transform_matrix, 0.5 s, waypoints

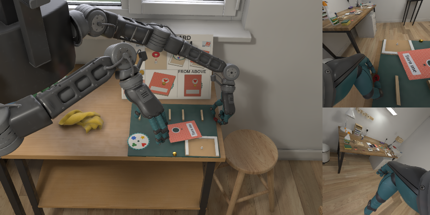R 522 92 433, 0 0 -100, 100 0 0, 96, tips 15 -12 123, 21 106 124, 4 106 125, -13 107 122. L 406 607 8, -30 -33 -90, -93 29 21, 16, tips 17 -25 106, 17 -69 108, 6 -43 74, -10 -40 66. Base. Camera 1070 -441 1249, -50 52 -70, 70 71 3
right matrix: 0.000 1.000 0.000 0.522 1.000 0.000 0.000 0.092 0.000 0.000 -1.000 0.433; gripper: 0.096; thumb: 0.015 -0.012 0.123; index: 0.021 0.106 0.124; middle: 0.004 0.106 0.125; ring: -0.013 0.107 0.122
left matrix: -0.191 -0.934 -0.303 0.406 -0.900 0.289 -0.326 0.607 0.392 0.211 -0.896 0.008; gripper: 0.016; thumb: 0.017 -0.025 0.106; index: 0.017 -0.069 0.108; middle: 0.006 -0.043 0.074; ring: -0.010 -0.040 0.066
base: 0.000 0.000 0.000

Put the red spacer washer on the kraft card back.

right matrix: -0.001 1.000 0.000 0.522 1.000 0.001 0.000 0.092 0.000 0.000 -1.000 0.433
left matrix: -0.188 -0.935 -0.301 0.407 -0.900 0.287 -0.328 0.607 0.393 0.209 -0.895 0.002; gripper: 0.015; thumb: 0.017 -0.027 0.106; index: 0.017 -0.067 0.108
